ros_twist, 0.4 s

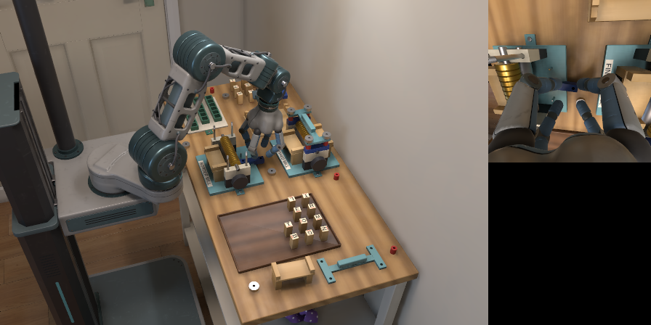R 495 24 67, -12 3 -99, 70 -71 -11, 45, tips 0 -32 158, 31 0 157, 0 32 157, -31 0 157. Base. Camera 73 -1135 1141, 23 70 -68, 95 -31 0

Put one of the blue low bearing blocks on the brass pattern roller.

twist: {linear: {x: -0.046, y: -0.002, z: 0.007}, angular: {x: -0.06, y: -0.12, z: -0.07}}
gripper: {position: 0.045}
thumb: {thumb_x: 0.000, thumb_y: 0.000, thumb_z: 0.000}
index: {index_x: 0.000, index_y: 0.000, index_z: 0.000}
middle: {middle_x: 0.000, middle_y: 0.000, middle_z: 0.000}
ring: {ring_x: 0.000, ring_y: 0.000, ring_z: 0.000}
cmd_vel: {linear: {x: 0.000, y: 0.000}, angular: {z: 0.000}}
